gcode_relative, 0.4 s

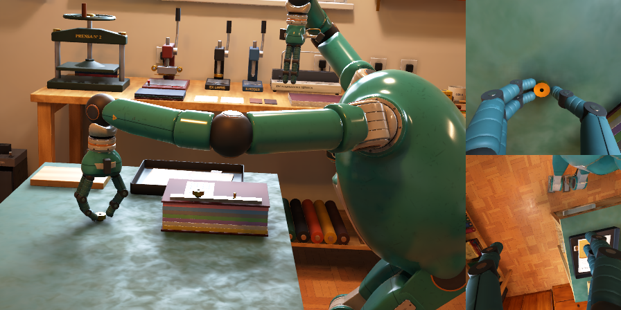R 308 -226 280, 0 0 -100, 0 100 0, 126, tips 0 -75 146, 12 74 147, -12 74 147. L 646 389 20, 1 0 -100, -74 -67 0, 23, tips 0 20 143, 12 -20 145, -12 -20 145. Base. Camera 79 1731 538, 19 -95 -25, -98 -21 5

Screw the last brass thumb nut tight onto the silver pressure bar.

T2 G91 G1 X0.3 Y-0.1 Z-2.0 A0.0 B0.0 C0.0 S26.9
T2 M100 (thumb) 0.0 -3.7 0.3
T2 M100 (index) 0.0 3.9 0.2
T2 M100 (middle) 0.0 4.2 0.3
